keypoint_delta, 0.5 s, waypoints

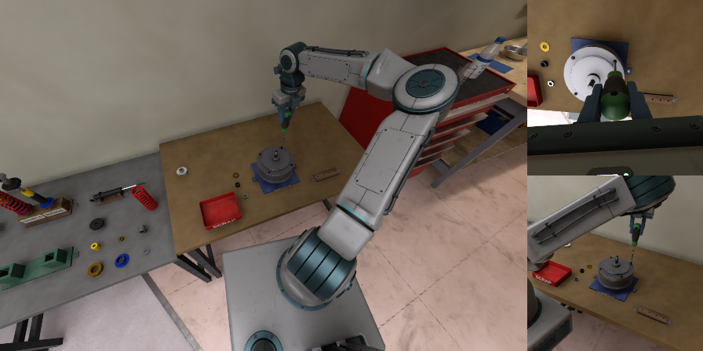R 84 523 630, -3 100 3, 85 1 53, 31. Base. Head -12 55. Camera 796, 0 82 57, 100 0 0

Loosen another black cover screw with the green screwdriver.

R497492499507500526503499475 B500500500 E500500
